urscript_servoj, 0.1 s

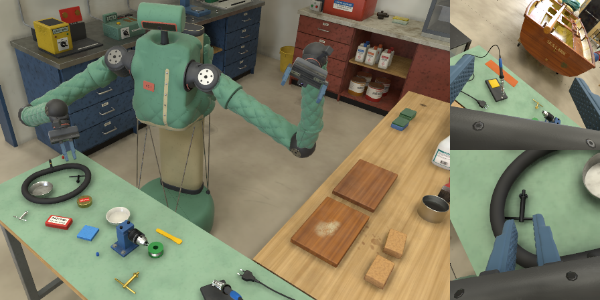R joints 42 48 -37 131 -117 77 14, 666 -135 82, 45 52 -73, 75 -66 0, 20. L joints 34 65 34 110 -109 83 23, 588 733 535, 98 -2 -20, 4 -95 32, 110. Torso joints 564. Base. Camera 1714 839 1052, -79 -24 -57, -33 94 6
servoj([0.7342, 0.8338, -0.6377, 2.2938, -2.0366, 1.3462, 0.2478]) # right
rq_move(210) # right
servoj([0.5873, 1.1424, 0.5939, 1.9124, -1.9110, 1.4533, 0.4064]) # left
rq_move(0) # left
set_torso([0.564])
set_base([0.000, 0.000, 0.0000])

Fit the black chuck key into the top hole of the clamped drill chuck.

servoj([0.7290, 0.7858, -0.6791, 2.2572, -2.0960, 1.3340, 0.2424]) # right
set_base([0.000, 0.000, -0.0004])
